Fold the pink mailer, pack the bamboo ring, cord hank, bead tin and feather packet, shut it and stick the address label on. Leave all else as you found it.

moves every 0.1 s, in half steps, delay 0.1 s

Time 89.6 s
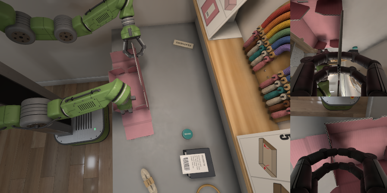C570 R473675307499599514489486598000t519493630i518505631m482506631r482494632e399622281 L485648358519564425598493519000t519510630i518496630m482495630r482510630e401627385

R525524505i500497498r500504497
R524526503t500506497i500489493m500489492r500512492
R514526501t500506496i500488492m500488491r500512491
R503524500t500502499i500493496m500493495r500507495
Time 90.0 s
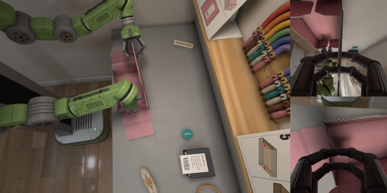C570 R479679308499599514489486598000t519494629i518505630m482506630r482495630e404622282 L485648358519564425598493519000t519510630i518496630m482495630r482510630e401627385

R494524500t500499501i500498499m500498499r500502498
R494524500t500501500i500494497m500494497r500506497
Rt500507496i500486491m500485491r500515490
R493524498t500512493i500478484m500478484r500522484
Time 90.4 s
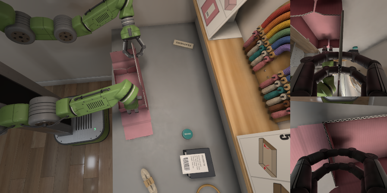C570 R479680308500599513489487599000t518494627i518505629m482506630r482495629e404623283 L484648358519564425598493519000t519510630i518496630m482495630r482510630e401627385

Rm500478484
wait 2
Rt500512493i500478486m500477484r500522485 L508504501499492508500
L520504504498486513500
L526504506497482515500
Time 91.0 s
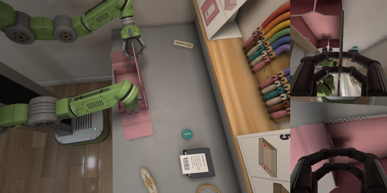C570 R479680308500599513489487599000t518494627i518505628m482505630r482495629e404623283 L486648358519564426598496522000t519510630i518496630m482495630r482510630e402626385

L528504505497482515500
L528506505499482517500
L528508505500480516500
L526508506502480514500
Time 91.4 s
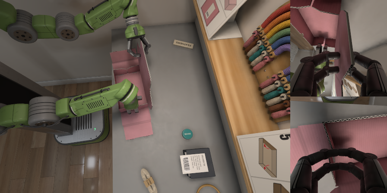C570 R479680308500599513489487599000t518494628i518504629m482505630r482495629e404623283 L491648359520565427595506532000t519510630i518496630m482495629r482510630e407623386

R493524498 L524508506502482514500t499489493i500514491m500517487r500485492
L514506504t500496497i500505497m500507496r500494497
L501502502501496502500t500500499i500500501m500501500r500500499
L492500499500504497500t500501499i500499500m500499500r500501499
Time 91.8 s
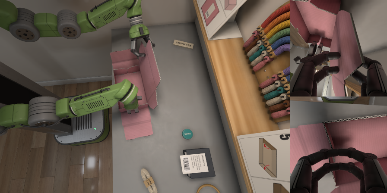C570 R479680308500599513489487599000t518494628i518504629m482505630r482495629e404623283 L495649360521567429591513539000t519511631i518496630m482494630r482510631e408622386

L487498498497512497500t500501499i500498500m500499500r500501499
L485498497496516498500t500502499i500497499m500498499r500502499
L486498496496516498500t500505500i500492500m500493500r500505500
L486498496497516497500t500511502i500485500m500484500r500511501
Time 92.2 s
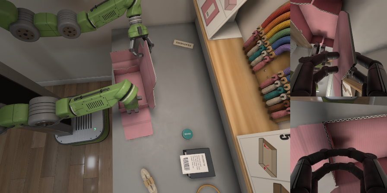C570 R479680308500599513489487599000t518494628i518504629m482505630r482495629e404623283 L492648360517565426594511531005t519514630i518493630m482492630r482512630e409621387

L486496496497516497500t500513500i500482501m500478500r500514501
L490498495499512498500t500508500m500481500r500510501
L497498497m500493500
Lm500501500r500502500
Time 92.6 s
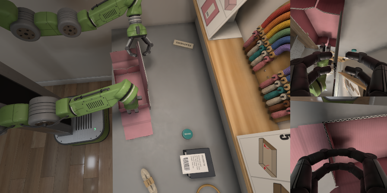C570 R479680308500599513489487599000t518494628i518504629m482505630r482495629e404623283 L490648359511564424597510522034t519526631i518476631m482471630r482525631e410620387

hold
hold
hold
L500502497
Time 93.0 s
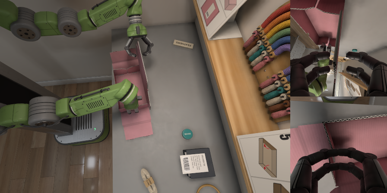C570 R479680308500599513489487599000t518494628i518504629m482505630r482495629e404623283 L490648359511564424597510522036t519526631i518474631m482474630r482526631e410620387

L502504496
hold
hold
hold
L499490511t500498499i500502499m500501500r500498499
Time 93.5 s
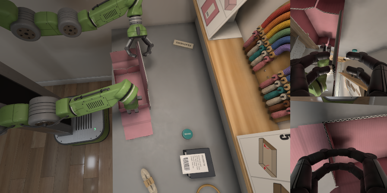C570 R479680308500599513489487599000t518494628i518504629m482505630r482495629e404623283 L490648359511564424597510522036t519526631i518474631m482474630r482526631e410620387

L498482525t500496499i500505498m500504499r500495498
L495474541t500499500i500501500m500500501r500499500
L492468546t500498499i500503499m500503499r500496499
L492466552t500501501i500499501m500500501r500501501
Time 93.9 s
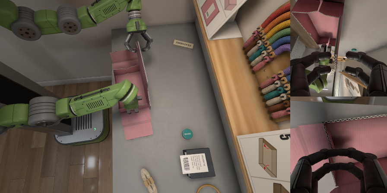C570 R479680308500599513489487599000t518494628i518504629m482505630r482495629e404623283 L489643366511564424597510522031t519523630i518477630m482475630r482523630e410617391

L490468550
L482476550t500501501
L472486550500498503500
L462502545499488514500
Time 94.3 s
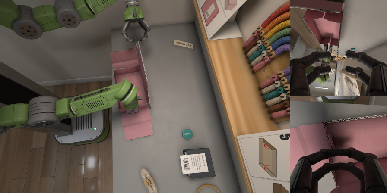C570 R479680308500599513489487599000t518494628i518504629m482505630r482495629e404623283 L485638377511564424597510523032t519524631i518476630m482476631r482524631e408613395

L456514538500478524500
L454524532499468533500
L454530526499464538500
L459538522497460542500
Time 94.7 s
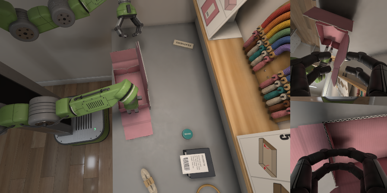C570 R479680308500599513489487599000t518494628i518504629m482505630r482495629e404623283 L475642385514565426586530542032t519524631i518476630m482476631r482524631e400614396

L462544520497460542500
L465550514497460542500
L465552512498460541500
L467552510498460541500
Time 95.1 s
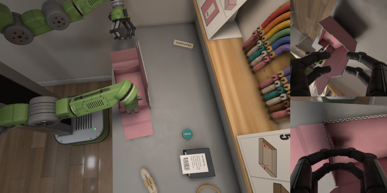C570 R479680308500599513489487599000t518494628i518504629m482505630r482495629e404623283 L468652389516568428557553563032t519524631i518476630m482476631r482524631e392618395

L469552510498460541500
L472554508498460541500
L475556505498460541500
L483558502498460541500
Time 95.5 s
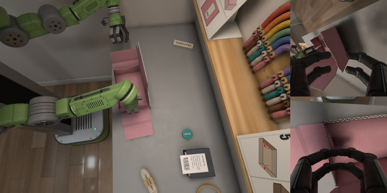C570 R479680308500599513489487599000t518494628i518504629m482505630r482495629e404623283 L462663391515571432519566573032t519524631i518476630m482476631r482524631e387621393

L492560497499462538500
L498562491499468530500
L501562489500478521500
L503560485499488511500
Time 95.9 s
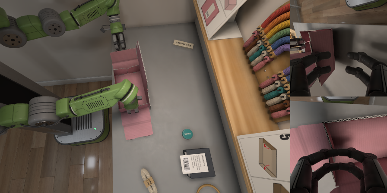C570 R479680308500599513489487599000t518494628i518504629m482505630r482495629e404623283 L461676390514574434487567573032t519524631i518476630m482476631r482524631e386625392

L504558483
L504546483
L502530487
L501514492
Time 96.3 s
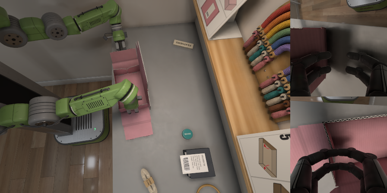C570 R479680308500599513489487599000t518494628i518504629m482505630r482495629e404623283 L461686387514574434485568572032t519524631i518476630m482476631r482524631e386629391

hold
hold
hold
hold
L506484479494502500500
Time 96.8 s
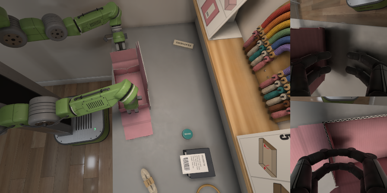C570 R479680308500599513489487599000t518494628i518504629m482505630r482495629e404623283 L461686387514574434485567572032t519524631i518476630m482476631r482524631e386629390

L510468457490502498500
L513464441487502498500
L512470434486500499500
L512474434487500498500
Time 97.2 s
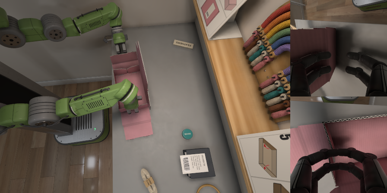C570 R479680308500599513489487599000t518494628i518504629m482505630r482495629e404623283 L463680376515568428486573567032t519524631i518476630m482476631r482524631e386628388

L513478436
R493518498 L513482436500500500500
R493514498 L513488436507500502500
R496512498 L510498447518500503500
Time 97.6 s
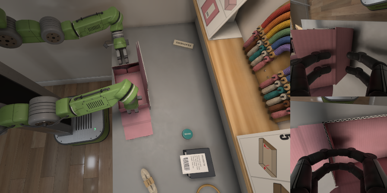C570 R479680308500599513489487599000t518494628i518504629m482505630r482495629e404623283 L466676363515568428486574566031t519524631i518476630m482477630r482524631e384628383

R496508498 L506504464528500505500
Rt500513492 L503510479535500507500
L502514487536500508500
Ri500479484 L501516492536500508500i500498502
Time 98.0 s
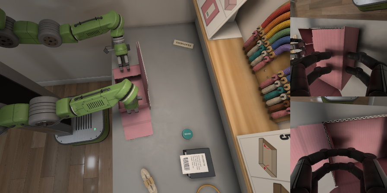C570 R479679308499599514489487598000t518494629i518504630m482505630r482495630e404623283 L467677359512582445484557581031t519524631i518477629m482477630r482524631e384627378

L499522493536500508500
L499524493538500507500m500498502
L499526496538500507500
L497526503538500507500t499499499
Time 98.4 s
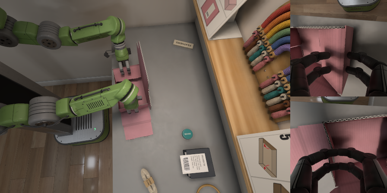C570 R479679308499599514489486598000t518494629i518504630m482505630r482495630e404623283 L467681358507594467482534592034t519524631i518475631m482475631r482524631e386626374

L495524510536500508500
L495520515533500508500m500501501
L496516520532500507500i500501501m500501500
L494512518528500505500i500502500m500502500
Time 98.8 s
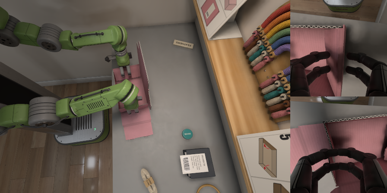C570 R479679308499599514489486598000t518494629i518504630m482505630r482495630e404623282 L467685361502599490480511598034t518523630i518474632m482474632r482524631e389626370

L496506517521500503500t501498501i500501500r500497500
L498504510513500502500t501499500i500504498m500504498r500497499
L501502502t500496499i500510496m500510496r500492497
L503500497t500492496i500517492m500517492r500486493
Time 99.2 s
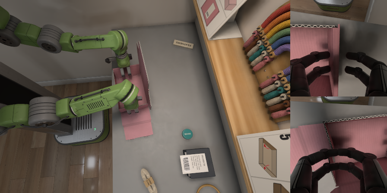C570 R479679308499599514489486598000t518494629i518504630m482505630r482495630e404623282 L467686363500600500480500598030t519522630i518476630m482476630r482521630e390626369

L503496497t500491496i500517492m500517492r500486493
L504494499t500491495i500517491m500517491r500486493
L503494497t500494497
Lt500491497i500513494m500514494r500485494
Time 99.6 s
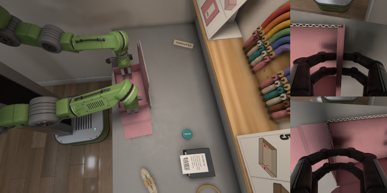C570 R479679308499599514489486598000t518494629i518504630m482505630r482495630e404623283 L467685363500600500480500598006t518512626i518490625m482490625r482512625e390625369

Lt500493499i500511496m500512496r500486495
Lt500493498m500512495r500485494
L500500497t500493496i500512493m500512493r500485491
Lt500492495m500513491r500484490
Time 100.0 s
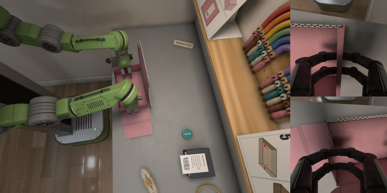C570 R479679308500599514489486598000t518494629i518504630m482505630r482495630e404623283 L467685363500600500480500598005t518512628i518491627m482490627r482512628e390625369

L502500496i500513491
R496510498 Lr500483489
hold
Lm500514491
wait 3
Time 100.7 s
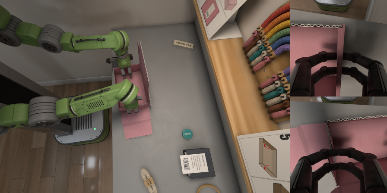C570 R479679308500599514489486598000t518494629i518504630m482505630r482495630e404623282 L467685363500600500480500598005t518512628i518491627m482490627r482512628e390625369

L499506496
L499512496
L499516496
L499522496
L499528496
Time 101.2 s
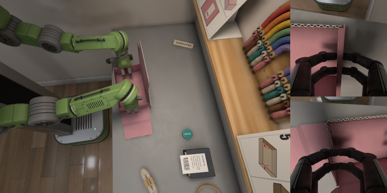C570 R479679308500599514489486598000t518494629i518504630m482505630r482495630e404623283 L467686363501600500480500598005t518512627i518491626m482490627r482512627e390626369

L499534496i500513493m500513492r500484491
hold
Lt500493497i500509496m500510495r500487494
Lt500498499i500503499m500504499r500495499
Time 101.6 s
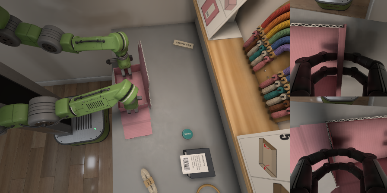C570 R479679308500599514489486598000t518494629i518504630m482505630r482495630e405623283 L468687362502600500481500598006t518512627i518491625m482491625r482513626e390626369

Lt500501500i500500501m500500501r500500501
L497526497t500501500i500499500m500499501r500501500
Lt500502500i500497501m500497501r500502500
Lt500502500i500497500m500497500r500502500
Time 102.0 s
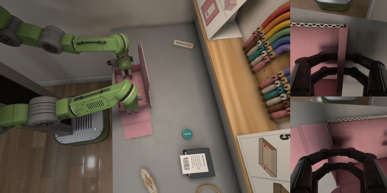C570 R479679308500599514489487598000t518494629i518504630m482505630r482495630e404623282 L468690362500600500480500598008t518514627i518491625m482490626r482514627e391627369

Lt500506502i500492501m500492501r500506501
Lt500508504i500489503m500489502r500509502
Lt500508504i500487505m500487504r500510504
Lt500504502i500488505m500489504r500504503
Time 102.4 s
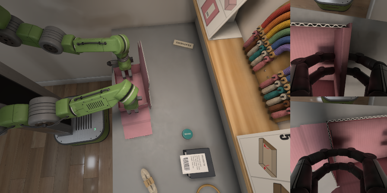C570 R479679307500599514489486598000t518494629i518504630m482505630r482495630e404623282 L467690362500600500480500598024t518521629i518481627m482481628r482521628e390627369

Lt500500501i500491504m500492504
hold
Lt500499500i500500501m500499501
Li500505499m500501500
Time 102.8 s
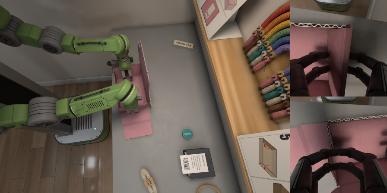C570 R479679308500599514489486598000t518494629i518504630m482505630r482495630e404623282 L467690362500600500480500598036t518523631i518471632m482471632r482523631e390627369

Lm500502500
Li500506498m500504500
Li500506498m500504499
Lm500504499
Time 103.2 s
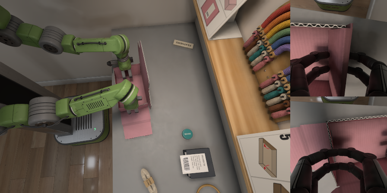C570 R479679308500599514489486598000t518494629i518504630m482505630r482495630e404623282 L467690362500600500480500598032t518523631i518475631m482473632r482523631e390627369

Li500505499
Li500504499
Lm500502499
hold
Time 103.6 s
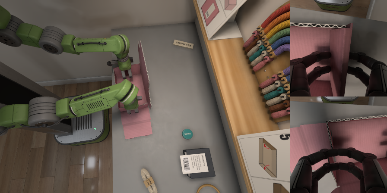C570 R479679308500599514489486598000t518494629i518504630m482505630r482495630e404623282 L467690362500600500480500598029t518523631i518477631m482476631r482523631e390627369

L500498500503500500500t500502500i500501499m500499500r500501500
L501496502517502504500i500500499m500499500
L501494502532504507500t500502500i500499499m500498500r500502500
L500490497538502507500i500499499
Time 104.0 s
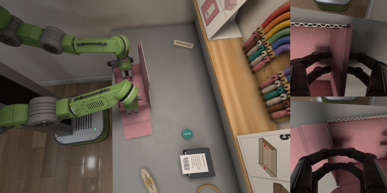C570 R479679308500599514489486598000t518494629i518504630m482505630r482495630e404623282 L468690362499600507481493598032t518524631i518477631m482476631r482524631e393626366

L499488496531500505500
L500488494506500500500i500500499
L500488494480502496500t500501500i500499499m500499500r500501500
L500490494466500495500
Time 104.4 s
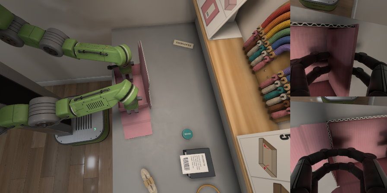C570 R479679307500599514489486598000t518494629i518504630m482505630r482495630e404623282 L468687361497598520482479596034t518525631i518475630m482474631r482525631e394624364

L500492497462500493500t500502500i500498500m500498500r500502500
L500492497462500493500t500502500r500502500
L500490497462500493500t500503500i500497501m500498500r500503500
L500492497464500494500i500497501m500498500
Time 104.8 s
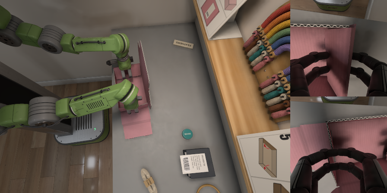C570 R479679308500599514489486598000t518494629i518504630m482505630r482495630e404623282 L468685360502600495482506598038t518527631i518473630m482472631r482527631e390625370

L499492498464500494500t500502500i500497501m500498499r500502500
L499492498464500494500t500502500m500497500r500502500
L500490500462500493500t500502500m500497499r500502500
L500490500462500493500t500502500i500499500m500498500r500502500
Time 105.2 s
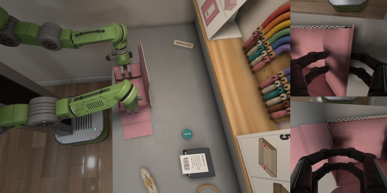C570 R479679308500599514489486598000t518494629i518504630m482505630r482495630e404623282 L468684359506595469483531593045t518530631i518469631m482469631r482530631e387626374

L498490501465500493500t500500499i500501500m500501500r500500499
L500490503469500495500t500499500i500504499m500504500r500496499
L500490506472500495500t500494499i500510497m500510498r500489497
L498490507476500497500t500496499i500506498m500505498r500493498
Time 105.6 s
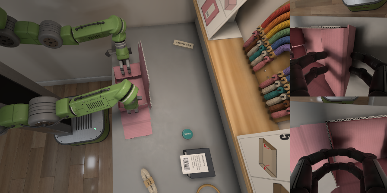C570 R479679308500599514489486598000t518494629i518504630m482505630r482495630e404623282 L468681359510585447485553583045t518532631i518471631m482470630r482531630e386627378

L498492507480500496500t500495499i500505499m500505499r500492499
L500494506483500496500t500497499i500504500m500504500r500493499
L500496506485500497500m500503500
L498494504486500499500t500498500
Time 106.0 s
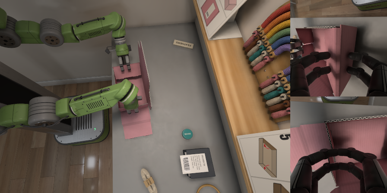C570 R479679308500599514489487598000t518494629i518504630m482505630r482495630e404623282 L468679360512576436486565575034t518526630i518476629m482476629r482526630e386627381

L497494505487500498500t500499500i500503499
L497496505487500498500
L498498504489502496500t500497500i500505499m500504500r500494499
L500496503490502498500
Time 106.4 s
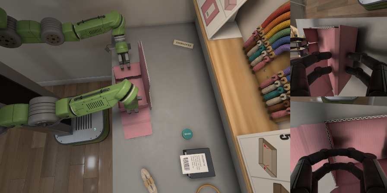C570 R479679308500599514489487598000t518494629i518504630m482505630r482495630e404623282 L468678361514569429487572568031t518525630i518478629m482478629r482524630e386628383

L498496504492500499500r500494499
Lm500502499
hold
Lt500498499i500504499m500503499r500494498
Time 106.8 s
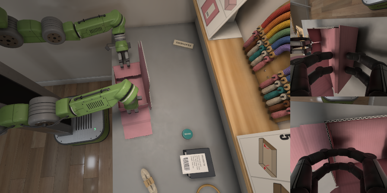C570 R479679308500599514489487599000t518494629i518504630m482505630r482495630e404623282 L468678362514566426488575565026t518522630i518480629m482480629r482522630e387628384

hold
hold
Lt500499500
hold
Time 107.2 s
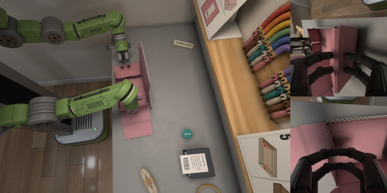C570 R479679308500599513489487599000t518494629i518504630m482505630r482495630e404623282 L468678362514566426488575565024t518521629i518481629m482481629r482521630e387628384

L500504497
L500510497
L500516497506500500500
L500518497513500502500
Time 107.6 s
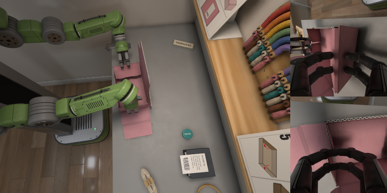C570 R479679308500599514489487598000t518494629i518504630m482505630r482495630e404623282 L468679362514566426488575565023t518521629i518481629m482481629r482521630e387628383

L500520497514500501500
L499524498511502501500t500499500i500504499m500503499
L497522497508502503500t500498500i500506499m500505499r500497500
L497516500508500503500i500507498r500497500
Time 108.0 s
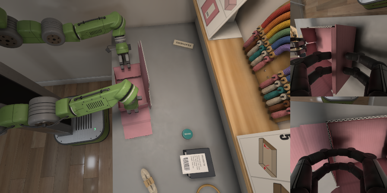C570 R479679308500599514489486598000t518494629i518504630m482505630r482495630e404623282 L468682362513572432488569571024t518520629i518479629m482480629r482516628e387629382

L497510500517500504500t500498499i500508497m500507498r500497499
L497508500526500506500t500498499i500508497m500507498r500497500
L497506500531500508500t500498499i500509497m500508497r500496499
L497506500532500507500t500498499i500508497m500507497r500496499
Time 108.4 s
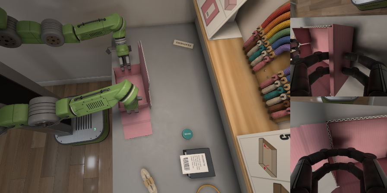C570 R479679308500599514489486598000t518494629i518504630m482505630r482495630e404623282 L468683362511581442486559580019t518517628i518482629m482482629r482514627e386628379

L497508500532500507500i500508497m500507497r500495498
L497510500535500507500t500498499i500507497m500507497r500495498
L497510500535500507500i500507497r500495498
L497510500535500507500t500498499m500506497r500495498
